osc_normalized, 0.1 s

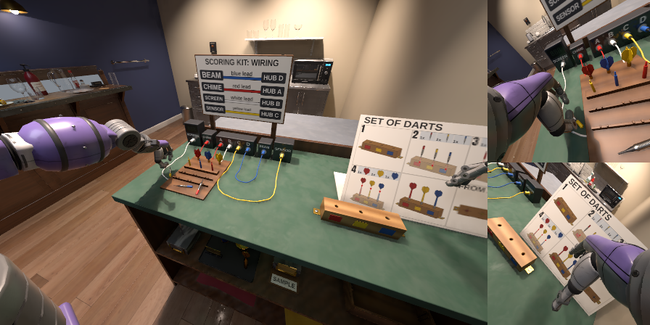R 665 -238 164, 0 0 -100, 82 58 0, 96, tips 15 -12 123, 21 106 124, 4 106 125, -13 107 122. L 437 612 54, 13 -4 -99, -84 -54 -9, 7, tips 17 -30 106, 18 -61 107, 6 -44 73, -10 -40 65. Base. Head 35 35. Camera 164 50 433, 68 47 -57, 57 -82 0

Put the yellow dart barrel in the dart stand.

[0.000, 0.000, 0.000, 0.000, 0.000, 0.000, -1.00, 0.000, 0.000, 0.000, 0.000, 0.000, 0.000, 0.000, 0.000, 0.000, 0.000, 0.000, 0.000, 0.001, 0.004, -0.012, 0.005, 0.016, -0.112, 0.85, 0.000, 0.000, 0.000, 0.000, 0.000, 0.000, 0.000, 0.000, 0.000, 0.000, 0.000, 0.000, 0.000, 0.000, 0.000, 0.000, 0.000]
